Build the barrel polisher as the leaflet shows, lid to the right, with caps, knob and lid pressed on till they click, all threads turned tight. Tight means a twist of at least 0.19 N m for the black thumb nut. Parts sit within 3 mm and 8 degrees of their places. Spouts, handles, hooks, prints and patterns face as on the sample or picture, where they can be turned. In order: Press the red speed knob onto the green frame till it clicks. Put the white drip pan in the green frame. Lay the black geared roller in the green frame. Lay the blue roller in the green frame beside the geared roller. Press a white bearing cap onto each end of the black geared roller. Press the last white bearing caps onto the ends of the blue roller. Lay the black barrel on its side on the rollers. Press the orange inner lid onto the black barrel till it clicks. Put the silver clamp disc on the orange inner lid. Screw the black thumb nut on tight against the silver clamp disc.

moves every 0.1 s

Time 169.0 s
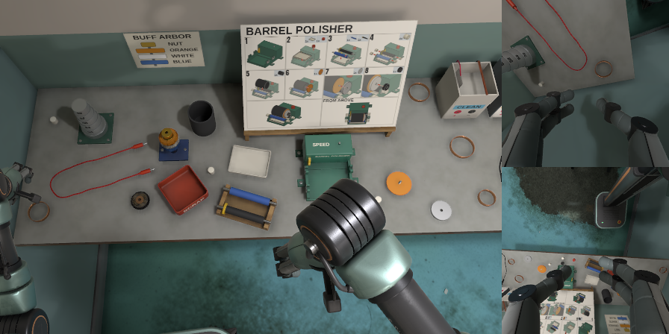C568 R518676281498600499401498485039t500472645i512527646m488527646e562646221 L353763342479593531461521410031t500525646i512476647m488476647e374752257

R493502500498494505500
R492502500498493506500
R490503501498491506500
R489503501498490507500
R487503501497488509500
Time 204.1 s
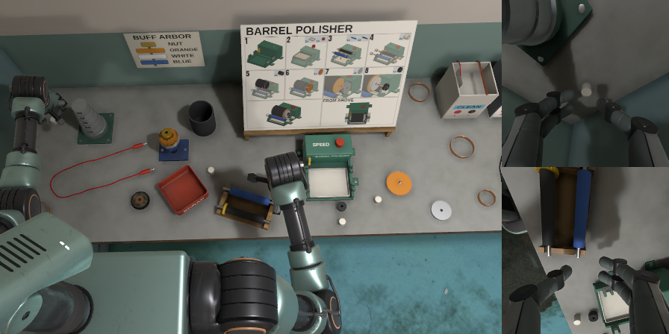C568 R513794346502600507517493598038t500472646i512528647m488526647e524755265 L346801412478595521431500428031t500525646i512476647m488476647e365740320

R452504481496508501500t500503500i500497500m500498500
R455505482496508501500t500506498i500496499m500496499
R467505486497506501500t500501500i500501500m500501500
R479504491498503501500t500499500i500500501m500500501
R491502495499501500500i500500501m500501501
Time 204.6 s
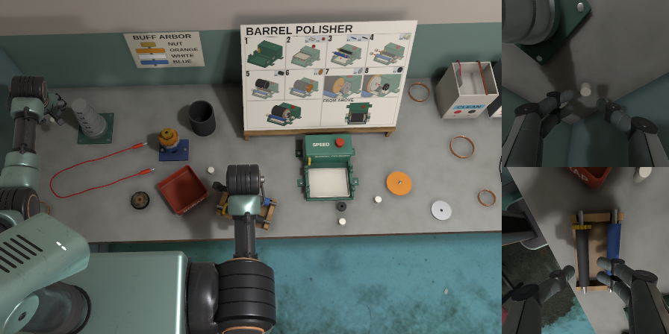C568 R490797337500600500531500595032t500476645i512525646m488524646e491762260 L345801412478595521431500428031t500525646i512476647m488476647e365740320

hold
hold
hold
hold
hold
hold
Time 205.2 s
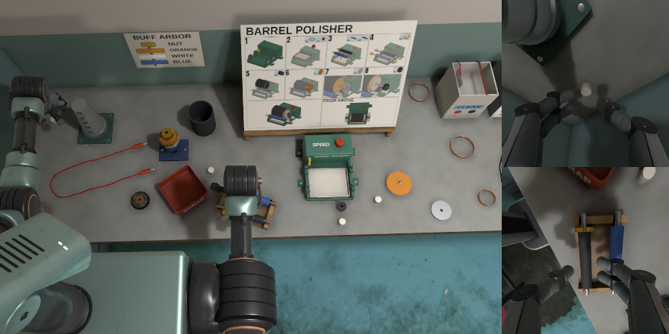C568 R490797336500600500531500595033t500475645i512524647m488524647e489761260 L346801412478595521431500428031t500525646i512476647m488476647e365740320

R501500500
hold
hold
hold
R500504499500501500500
R499510499t500502501i500498500m500498500
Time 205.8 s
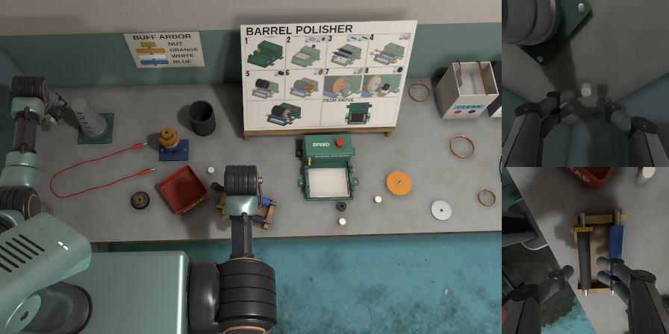C568 R490798337500600500531500595033t500475645i512524647m488524647e490761260 L346801412478595521431500428031t500525646i512476647m488476647e365740320

R499517499t500503499i500496499m500496499
R500521498500500501500t500502500i500499500m500498500
R501516499
R500508499
R500504499
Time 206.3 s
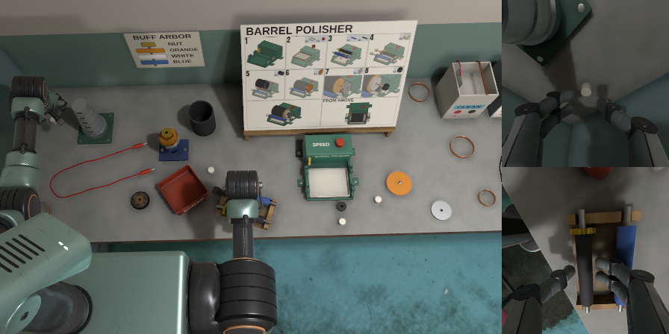C568 R490806337500600500532501595029t500477645i512522647m488522647e490761258 L346801412478595521431500428031t500524646i512476647m488476647e365740320

hold
hold
hold
Rt500504500i500494500m500494500
hold
Rt500505501m500494500
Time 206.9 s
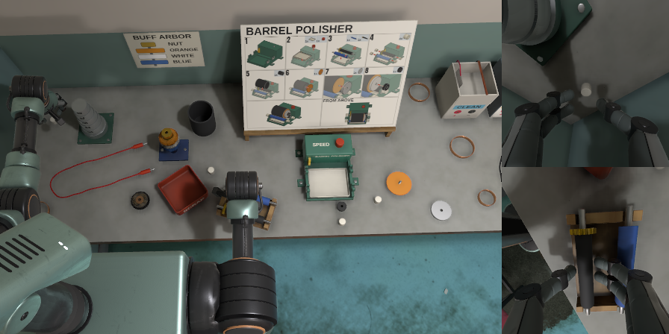C568 R489807336500600500532501595023t500479645i512519647m488519647e490761258 L346801412478595521431500428031t500525646i512476647m488476647e365740320

Rt500504500i500494499m500494499
Rt500501500i500494500m500494500
Rt500503499i500498499m500497499
Rt500510497i500495498m500494498
Rt500516494i500491496m500491496
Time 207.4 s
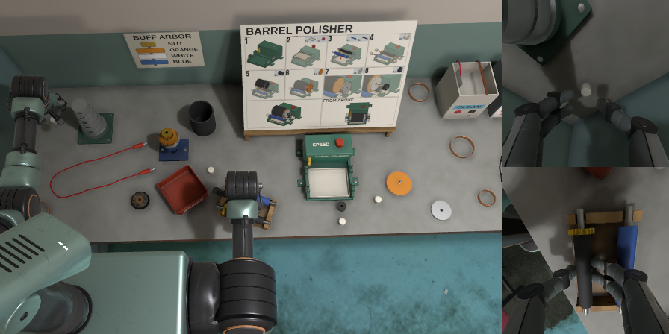C568 R489807336500600500532501595018t500481646i512515647m488515647e490761258 L346801412478595521431500428031t500525646i512476647m488476647e365740320

R500497499t500517493i500489496m500489496
R500493499t500517493i500488495m500488495
R503485501502500500500
R510474505504499499500
R522471511507496499500i500488496
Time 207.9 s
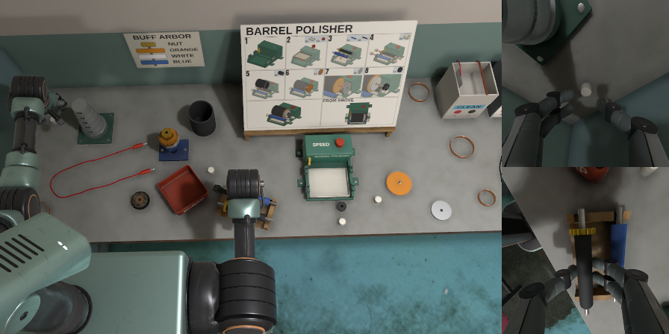C568 R491800338500600503531497595016t500482645i512515646m488515647e493761259 L346801412478595521431500428031t500525646i512476647m488476647e365740320

R534478518511494498500
R544485523513493498500
R548489525514493498500
R547491525515493498500
R547492525515492498500
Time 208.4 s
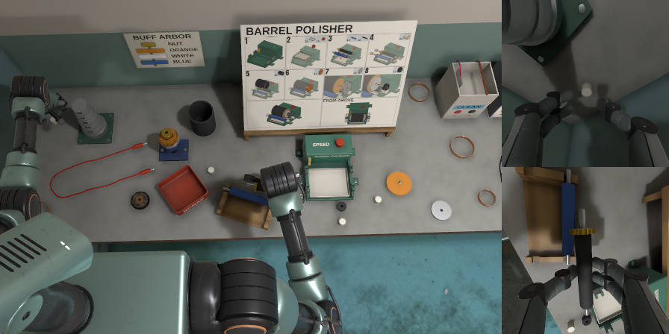C568 R511793349502597523520477595016t500482645i512515647m488515647e532751260 L346801412478595521431500428031t500525646i512476647m488476647e365740320

R548495525514492497500
R549498524515492497500
R549503522516493498500
R549509519516493499500
R544512514514493499500
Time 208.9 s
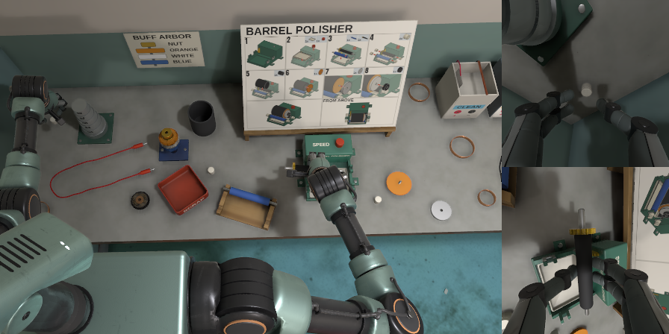C568 R540793365500586552504448586016t500482645i512515647m488515647e560724259 L346801412478595521431500428031t500525646i512476647m488476647e365740320

R534512508512495498500
R521509504508497498500
R508504500
R501500499501500500500
hold
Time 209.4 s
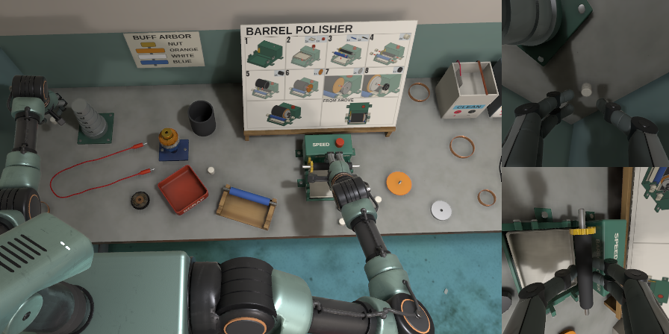C568 R551797368498579561499439579016t500482645i512515647m488515647e561722258 L346801412478595521431500428031t500525646i512476647m488476647e365740320

hold
R498500499500500499500
R497503500501500498500
R497508500
R499512499
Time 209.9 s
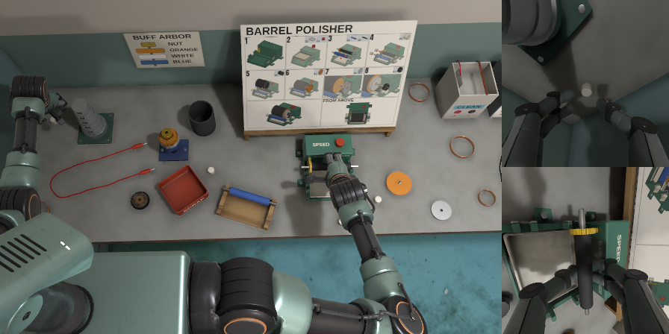C568 R550800368499579562498438579016t500482645i512515647m488515647e559726257 L346801412478595521431500428031t500525646i512476647m488476647e365740320

R500511499
R499508499
R499504498
hold
hold
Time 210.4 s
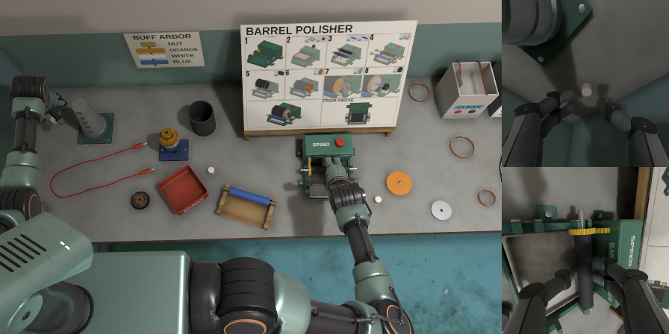C568 R550804368499579562498438579016t500482645i512515647m488515647e555730257 L346801412478595521431500428031t500525646i512476647m488476647e365740320

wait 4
R499498499
hold
hold
Rt500508497i500494498m500494498
Rt500501500i500499500m500499500
Rt500498500i500501500m500501500
Rt500498500i500503500m500503500
Rt500497500i500504500m500504500
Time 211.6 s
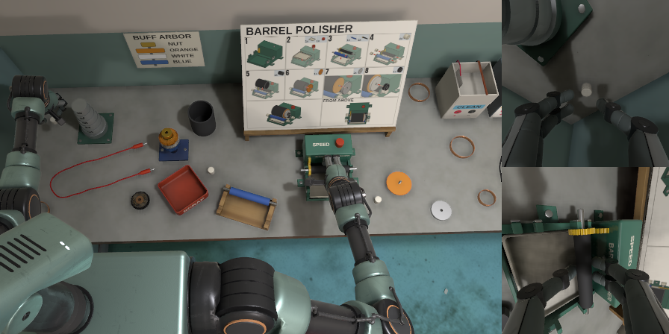C568 R550804368499579562498438579020t500480646i512517647m488517647e555730257 L346801412478595521431500428031t500525646i512476647m488476647e365740320

Rt500496500i500506500m500506500
hold
Rt500499500
hold
hold
R499495496
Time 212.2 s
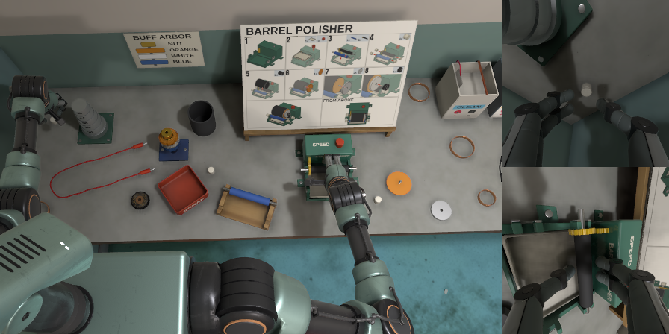C568 R550803368499579562498438579029t500477646i512523647m488523647e555730257 L346801412478595521431500428031t500525646i512476647m488476647e365740320

R498488491499500500500
R491480487496501500500
R480473485492503500500
R469473486488506500500
R460478487485507501500
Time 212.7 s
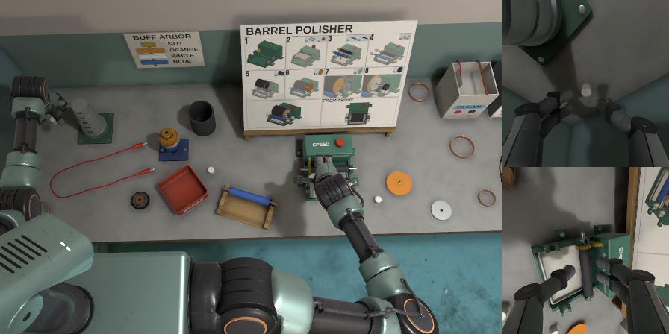C568 R540793361503587550504450586029t500477646i512523647m488523647e562720258 L346801412478595521431500428031t500525646i512476647m488476647e365740320

R454486488484508502500t500496500i500503500m500503500
R452494488484508503500
R451499487484508503500
R452503487485508503500
R453506488485508503500
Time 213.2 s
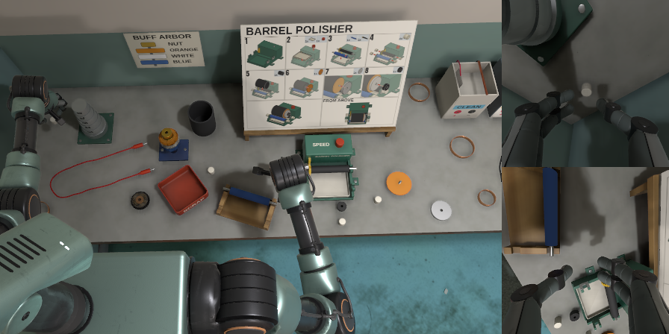C568 R514792354503597523520477595036t500473646i512525647m488525647e534750264 L346801412478595521431500428031t500525646i512476647m488476647e365740320

R451509488484508503500
R451510489485507503500
R459509491487506502500
R471507493491505501500
R485503496495502501500
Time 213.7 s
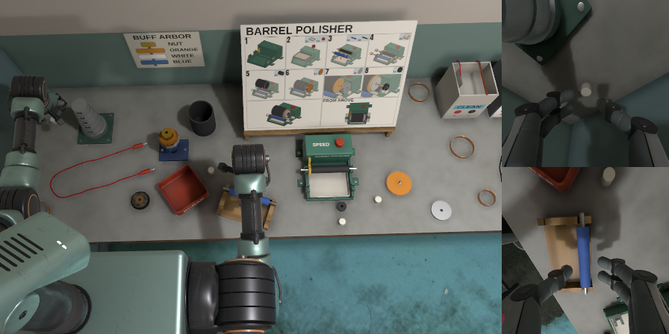C568 R493796350501600501531499595036t500473646i512525647m488525647e497762273 L345801412478595521431500428031t500525646i512476647m488476647e365740320

hold
R501500498500500500500
hold
hold
R501502500
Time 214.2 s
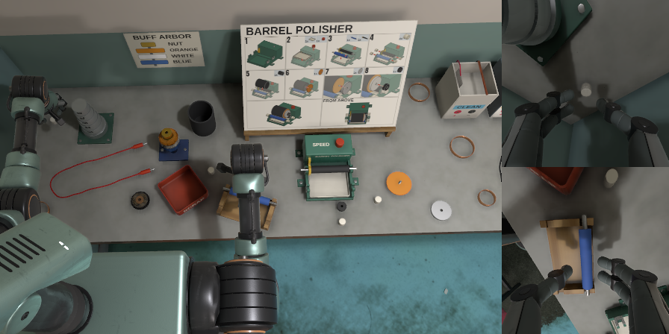C568 R493796349500600500531500595036t500473646i512525647m488525647e495762273 L346801412478595521431500428031t500525646i512476647m488476647e365740320

R504506500500501500500t500502500i500499500m500499500
R504514499i500498500m500498500
R502522499
R500520499
R500513499
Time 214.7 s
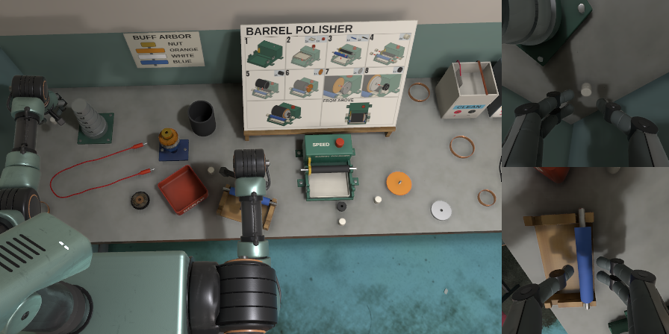C568 R494805350500600500532500595032t500475646i512524647m488524647e496762271 L346801412478595521431500428031t500525646i512476647m488476647e365740320

R500506499
hold
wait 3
R500500499
R501500499
hold
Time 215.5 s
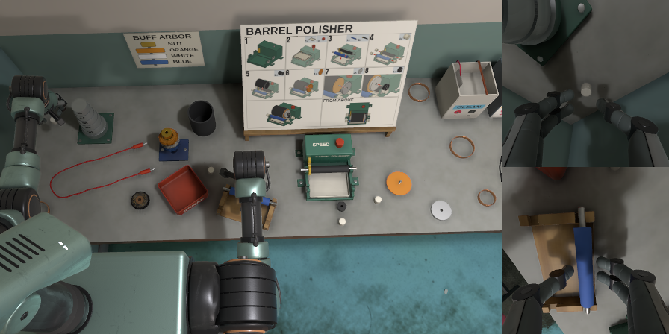C568 R494807350500600500532500595032t500475646i512524647m488524647e496762271 L346801412478595521431500428031t500525646i512476647m488476647e365740320

hold
hold
Rt500506500i500494500m500494500
hold
Rt500506500i500494500m500494500
Rt500506500i500494500m500494500
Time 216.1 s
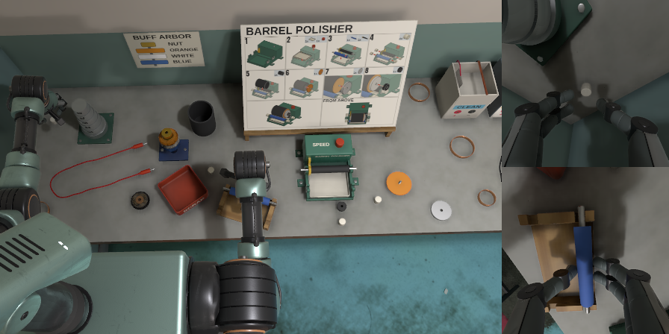C568 R494807350500600500532500595020t500481646i512518647m488518647e497762271 L346801412478595521431500428031t500525646i512476647m488476647e365740320

Rt500506500i500494500m500494500
Rt500503499i500498499m500498499
Rt500508496i500494497m500494497
Rt500514494i500490496m500490496
R500498500t500516492i500488495m500488495
R500494500t500516494
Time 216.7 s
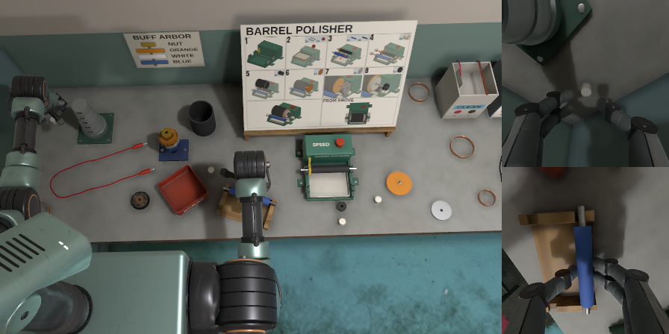C568 R494807350500600500532500595016t500483646i512516647m488516647e497762271 L346801412478595521431500428031t500525646i512476647m488476647e365740320

R503487500t500515494m500488496
R509478500501498500500i500488496
R520473501501496500500
R537478503502494500500
R550484505502492500500
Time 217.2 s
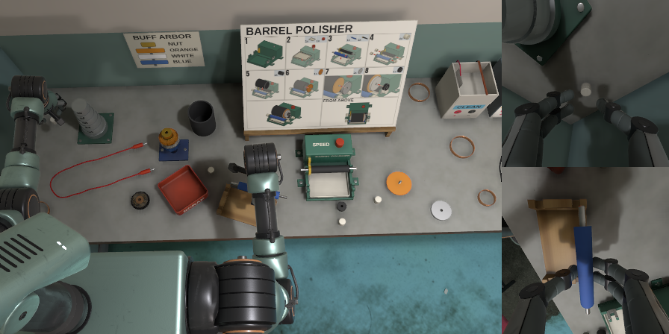C568 R503796351501600502526498596016t500483645i512516646m488516647e510760273 L345801412478595521431500428031t500525646i512476647m488476647e365740320

R555489505502491500500
R556491505502490499500
R554495503502490499500
R555498503503491500500
R555503502503491500500
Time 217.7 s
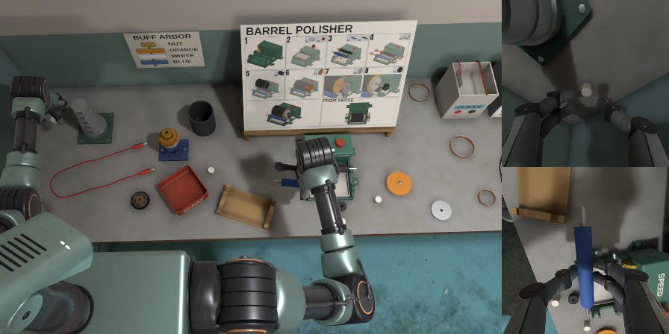C568 R533793354501600506509494599016t500483645i512516646m488516647e545742272 L346801412478595521431500428031t500525646i512476647m488476647e365740320

R550507501503492500500
R539508501502494500500
R524505500502496500500
R511502499501498499500
hold
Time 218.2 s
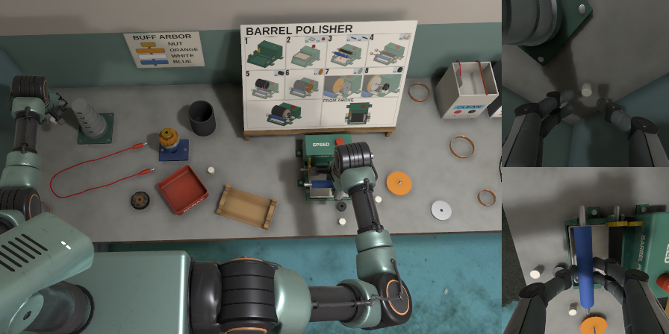C568 R552797355499600509499491600016t500483645i512516646m488516647e556731270 L346801412478595521431500428031t500525646i512476647m488476647e365740320

hold
hold
hold
hold
R498499499
hold
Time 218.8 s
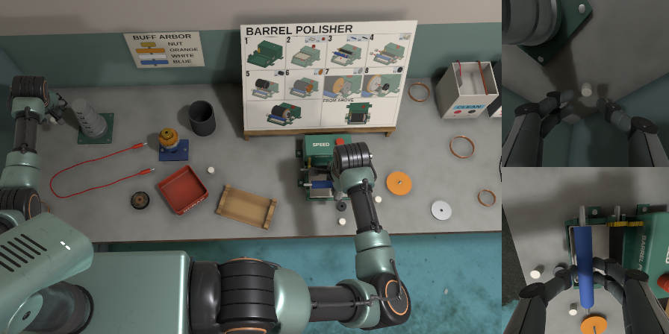C568 R551797355500600509499491600016t500483645i512516646m488516647e556731270 L346801412478595521431500428031t500525646i512476647m488476647e365740320

hold
R499498498
hold
hold
R499500499500500501500
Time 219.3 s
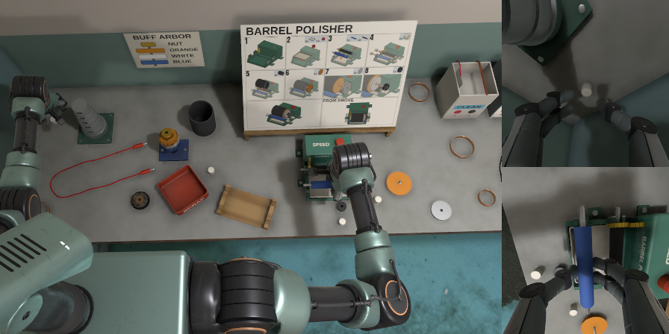C568 R551797355500600509499491600016t500483645i512516646m488516647e556731270 L346801412478595521431500428031t500525646i512476647m488476647e365740320

R499502499500499501500
R499507499500499501500
R499511499
R499512498
R499510498
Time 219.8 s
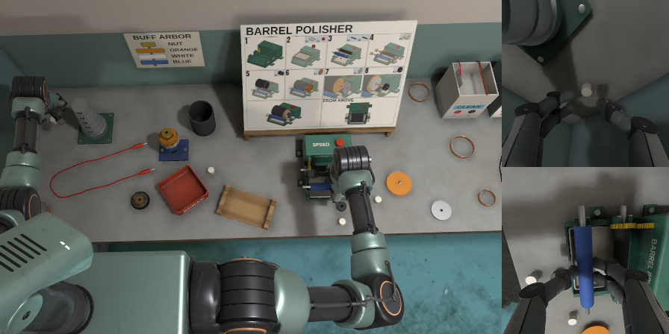C568 R551802355498600509498491600016t500483645i512516646m488516647e553734270 L346801412478595521431500428031t500525646i512476647m488476647e365740320

R500505499
hold
hold
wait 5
Rt500509497i500493498m500492498
Rt500502500i500499500m500499500
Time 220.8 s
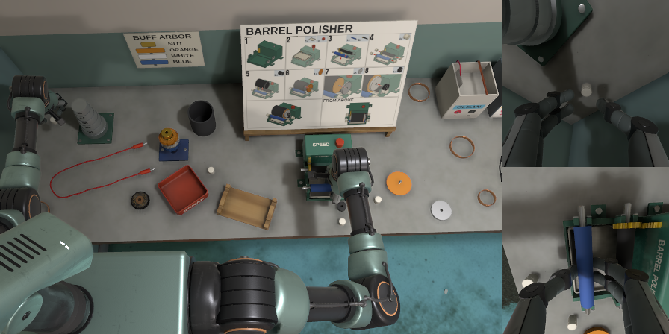C568 R551804355499600509498491600016t500483645i512516647m488516647e552735270 L346801412478595521431500428031t500525646i512476647m488476647e365740320

Rt500499500i500501500m500501500
Rt500498500i500502500m500502500
Rt500497499i500503499m500503499
Rt500496499i500505499m500505499
Rt500496500i500504500m500504500
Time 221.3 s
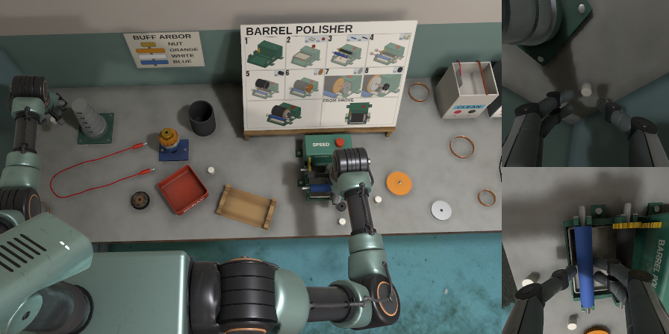C568 R551804355499600509498491600025t500478645i512520646m488520646e552735270 L346801412478595521431500428031t500525646i512476647m488476647e365740320

hold
R500495498
R500485496500500499500
R501478490499500496500
R504476478497500491500
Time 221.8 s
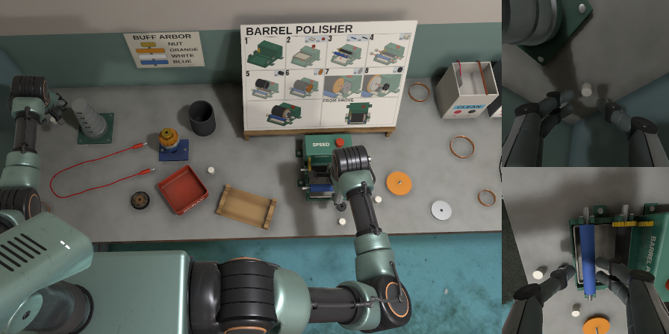C568 R552797352503600508498492600029t500477646i512522647m488522647e556731269 L346801412478595521431500428031t500525646i512476647m488476647e365740320

R506482466496501487500t500498500i500502500m500502500
R508497458496501484500
R509509457496500484500t500499500
R507513467497500488500
R505511477498501491500
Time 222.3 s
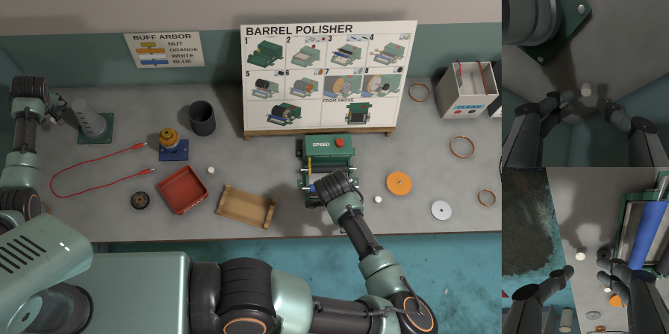C568 R557799332528596502498499600032t500475646i512524647m488524647e562720259 L346801412478595521431500428031t500525646i512476647m488476647e365740320

R502505489
hold
hold
R500504498 L497500499
R500509497500499500500t500501500i500499500m500499500 L496502500t500498500i500501500m500501500
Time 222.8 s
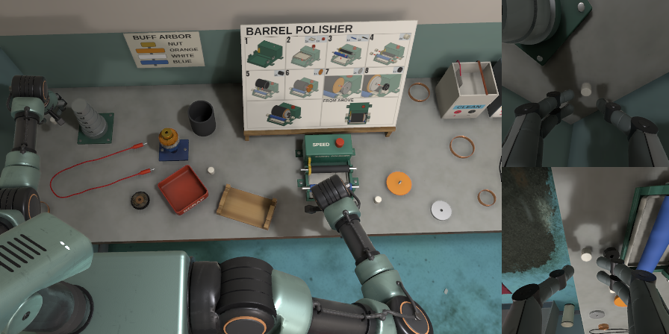C568 R557801331530595501498500600032t500475646i512524647m488524647e561722257 L345801412478595521431500428031t500524646i512476647m488476647e365740320

R499514497t500505499i500496499m500496499 L496511500t500495498i500503499m500503499
R499518498t500501500i500499500m500499500 L497518500t500499500i500502500m500502500
R499515498t500505499i500496499m500496499 L498517499
R499508499t500499500i500500501m500500501 L500510499
R500503499m500500501 L500505499
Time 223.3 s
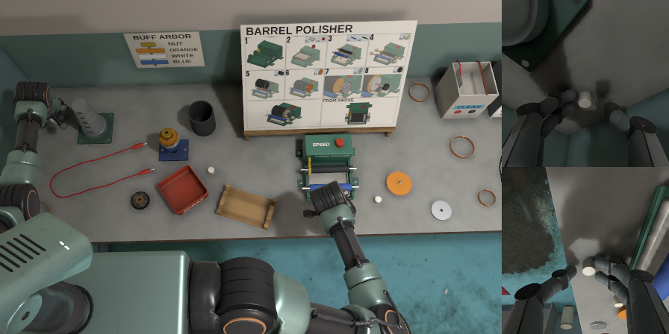C568 R557809330530595501497500600026t500478645i512521646m488521647e554731254 L345809413478595521431500428028t500523646i512478647m488478647e365738322

Ri500501500m500501500
hold
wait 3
Rt500504500i500496500m500495500 Lt500494500i500505500m500505500
hold
Rt500504500 Lt500494500i500505500m500505500
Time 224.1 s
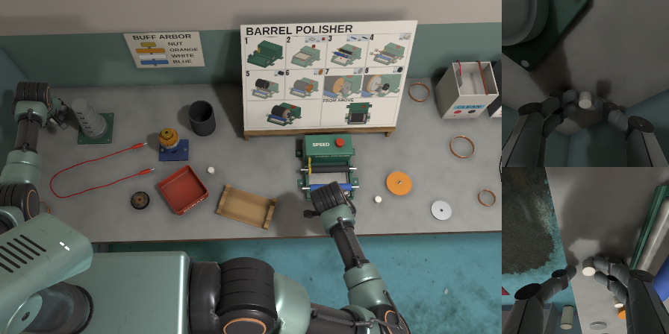C568 R557809330530595501497500600023t500480645i512519646m488519647e554731254 L345809413478595521431500428021t500519646i512481647m488481647e365738322

Rt500504500i500496500m500495500 Lt500494500i500505500m500505500
Rt500504500i500496500m500495500 Lt500494500i500505500m500505500
Rt500504500m500495500 Lt500494500i500505500m500505500
Rt500504500i500496500m500495500 Lt500499500i500501500m500505500
Rt500504500i500496500m500495500 Lt500497499i500502499m500501499
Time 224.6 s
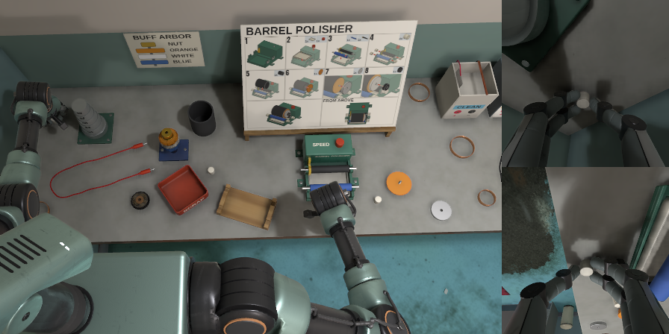C568 R557809330530595501497500600013t500485645i512515646m488513647e554731254 L345808413478595521431500428011t500514647i512485647m488486647e365738322

Rt500499500m500499500 Lt500492497i500506498m500505498
Rt500503498i500498499m500497498 Lt500486494i500510496m500508496
Rt500510496i500495498m500493497 Lt500488495
Rt500516493i500491496m500489495 Lt500489495i500510496m500508497
R499497499 L500497499t500489495i500511496
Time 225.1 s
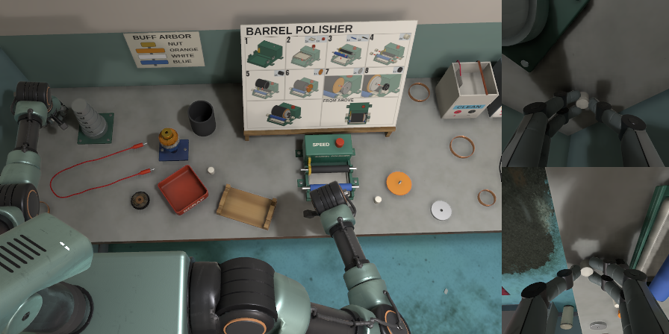C568 R557809330530595501497500600009t500487645i512513646m488511646e554731254 L345809413478595521431500428008t500512646i512485647m488488646e365738322

R499493499t500511495m500491496 L500494499
R497485500499500501500t500508497i500493497m500492497 L500488497500500499500m500508497
R493476503500500503500 L501481493500499497500t500488494
R484473510501499508500 L503478485498497493500m500509497
R474478516501498514500 L507481475496495488500
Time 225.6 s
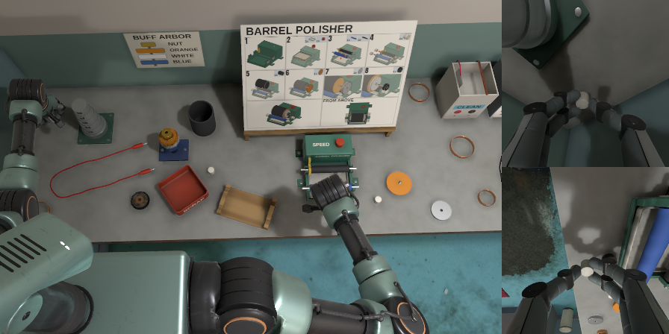C568 R555802332527596501497500600009t500487645i512513646m488511646e561723258 L345803411481596520432502427008t500511645i512485647m488488646e363741319

R467483520501498518500 L511486467494493484500t500486494i500513495m500510496
R465485522501497519500 L515491463493492482500t500485493m500511496
R465487521501497520500 L518493463493492480500
R466488520502498520500 L523494464493492480500i500514495
R467488520502498519500 L528494466493492480500
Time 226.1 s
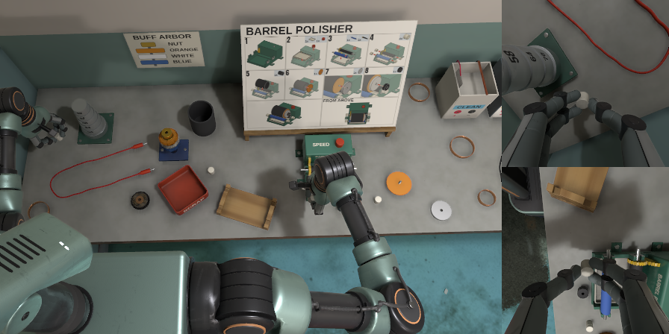C568 R534793344489599504493496600009t500487645i512513646m488511646e559726265 L356797391513599508446514417007t500511645i512485647m488488646e355748307

R469490519502498519500 L532494470492493480500
R469491519502498519500 L535495473492493480500
R469492519503498519500 L536496475492492481500
R469492518503498519500 L538497477492492481500
R470492517503498519500 L539497478493493480500
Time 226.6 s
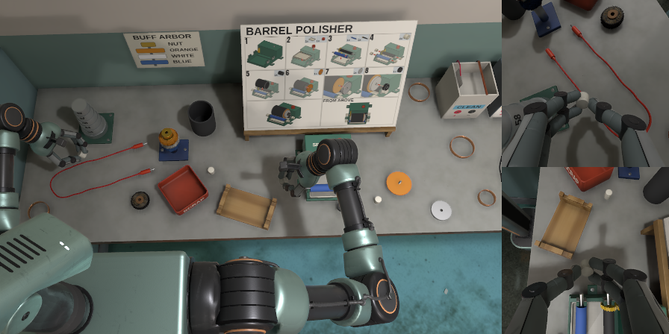C568 R518788354458591506492490599009t500487645i512513646m488511646e551736272 L374794377543590500462518409007t500511645i512486647m488488646e354752298

R469492518503497519500 L540496479493493480500
R470493518503497519500 L540496479492493480500
R469493518503498519500 L540496479492493480500
R469493517502499519500 L540497480492492481500
R469493517502498519500 L540496480492492481500
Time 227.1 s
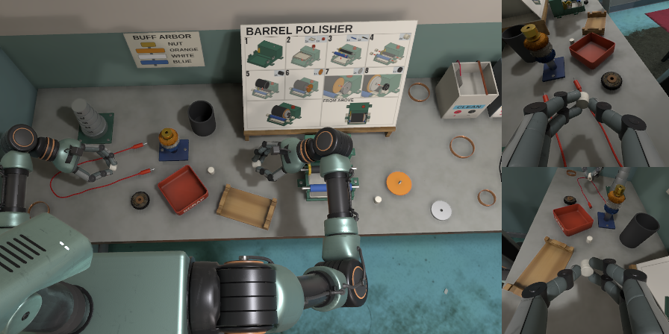C568 R499784366426566507493481598009t500487645i512513646m488511646e539745282 L399792365575566496484513402007t500511645i512486647m488488646e358757288

R470493518503498519500 L540496480492493480500
R470493517503498519500 L539496480493493481500
R469493517503498519500 L538496481493493482500
R472494515502499516500 L531496483494494485500
R479495511502499512500 L522497488495496489500
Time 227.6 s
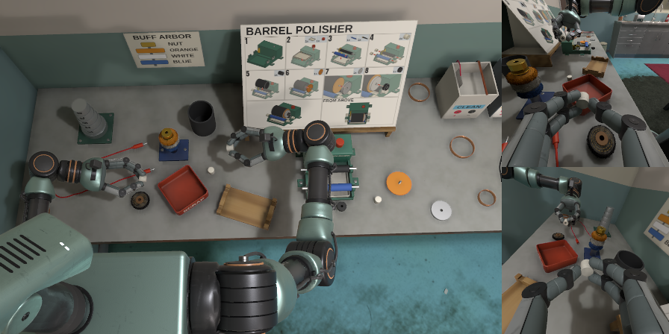C568 R482780375407536506497475597009t500487645i512513646m488511646e525750293 L420789355593537501500502400007t500511645i512486647m488488646e368761276

R487496506501500507500 L512498493497498493500
R494498501500500503500 L504499497
L500499498
R500499499
hold
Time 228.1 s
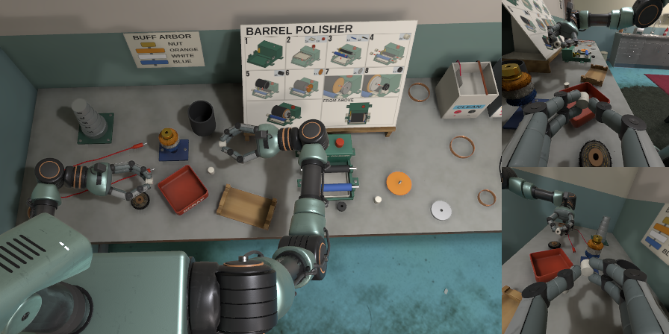C568 R479779377405530506498474597009t500487645i512513646m488511646e523751295 L424789354595531501502500400007t500511645i512486647m488488646e370761274

B500498500
B499491500
B498481500
B497471500
B496461500
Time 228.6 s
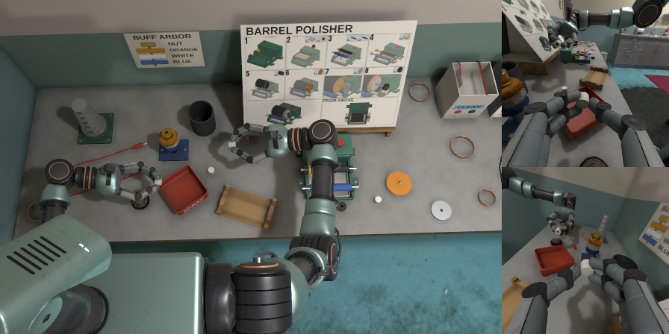C568 R487779376405530506498474597009t500487645i512513646m488511646e530750295 L432789353595531501501500400007t500511645i512486647m488488646e377761273

B494454500
B494447500
B493442500
B493436500
B492434500
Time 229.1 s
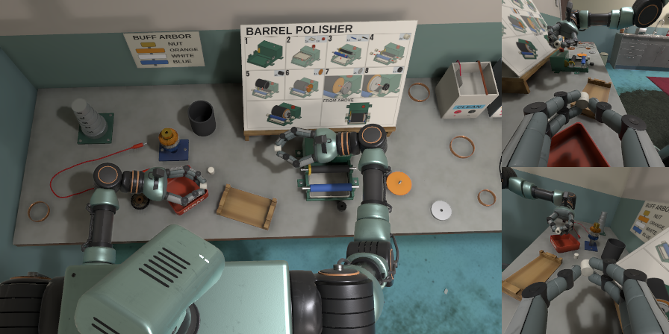C568 R519779373405530506498474597009t500487645i512513646m488511646e560751292 L464789350595531501501500400007t500511645i512486647m488488646e407761270

B493432500
B493433500
B493435500
B492438501
B493443501
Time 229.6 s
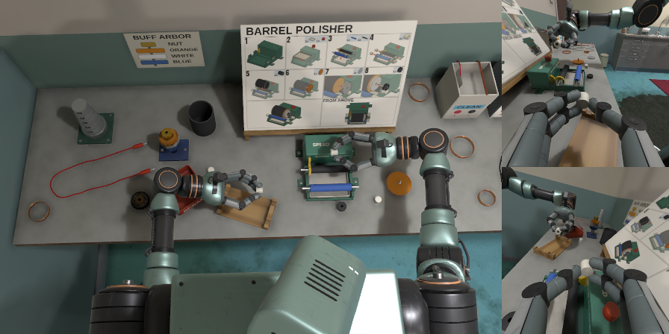C568 R556779370405530506498474597009t500487645i512513646m488511646e596750289 L500789347595531501502500400007t500511645i512486647m488488646e443761267

B494449500
B495456499
B496463500
B497472500
Lt500486494i500514494 B498483500
